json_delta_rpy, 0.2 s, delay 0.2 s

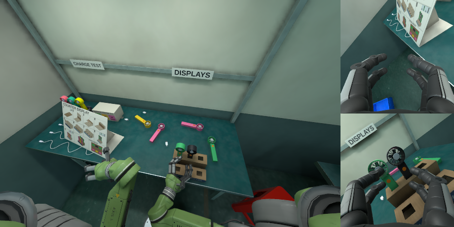R 370 -79 128, 87 -49 -3, -43 -73 -53, 55, tips 18 -35 146, 18 36 147, -18 36 146, -18 -36 146. L 321 339 210, 28 77 -58, 59 -61 -53, 45, tips 18 30 147, 18 -31 147, -18 -31 147, -18 31 147. Base. Camera 112 -1 770, 71 -1 -70, -2 -100 0

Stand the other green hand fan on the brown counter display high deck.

{"right": {"position": {"x": -3.3, "y": -29.8, "z": 8.6}, "rotation": {"roll": 13.3, "pitch": -8.7, "yaw": -9.3}}}
